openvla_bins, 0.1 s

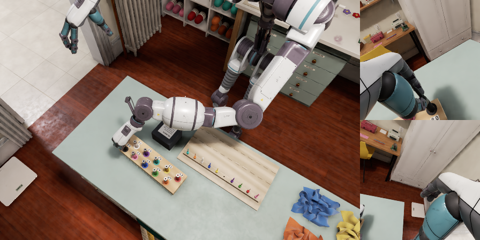R -319 -287 907, -1 48 88, -83 49 -28, 119, tips 21 -13 152, 30 130 154, 6 130 155. L -275 114 1225, -16 45 88, 62 -65 45, 0, tips 21 -45 153, 25 -73 155, 9 -56 78. Base. Camera 1242, 1 -49 -87

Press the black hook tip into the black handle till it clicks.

128 128 128 128 128 128 255 128 128 128 128 128 128 128 128 128 128 128 128 128 128 128 0 128 128 128 128 128 128 128 128 128 128 128 128
